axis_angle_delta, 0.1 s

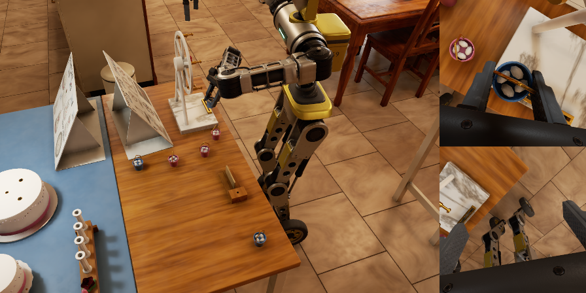R 424 -335 369, 0 0 -100, -39 -92 0, 110. L 386 0 131, 45 25 -86, 48 -88 0, 40. Base. Camera 527 1218 1069, -11 -70 -70, -99 14 1

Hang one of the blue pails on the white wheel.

right position: 0.0 0.0 0.0
left position: 1.8 -4.9 -0.2; rotation: -0.18 -0.12 -0.98 1.9; gripper: 3.0
base: 0.0 0.0 0.0
